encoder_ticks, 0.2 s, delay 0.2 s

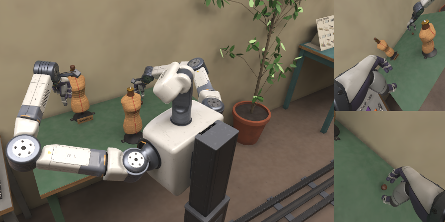R joints 99 43 -122 67 79 -40 47, 724 -365 887, -1 0 -100, 98 -18 -1, 45, tips 14 17 124, 24 77 126, 6 77 126, -10 40 66, -22 39 59. L joints 118 53 -87 97 106 -76 8, 540 200 1203, 0 0 -100, -77 64 0, 41, tips 15 -19 124, 24 -75 126, 7 -75 125, -10 -41 66, -21 -39 60. Torso joints 662. Base. Camera -481 627 1889, 56 -58 -59, -71 -70 1
3170,2536,664,2813,2944,1595,2584,45,14,17,124,24,77,126,6,77,126,-10,40,66,-22,39,59,3392,2654,1061,3155,3249,1179,2144,41,15,-19,124,24,-75,126,7,-75,125,-10,-41,66,-21,-39,60,662,0,0,2048

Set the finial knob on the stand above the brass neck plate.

3079,2481,695,2650,2989,1632,2533,45,14,17,124,24,76,126,6,78,126,-10,41,65,-21,39,60,3392,2655,1062,3156,3250,1179,2144,41,15,-19,124,24,-75,126,7,-75,125,-10,-41,66,-21,-39,60,662,0,0,2048
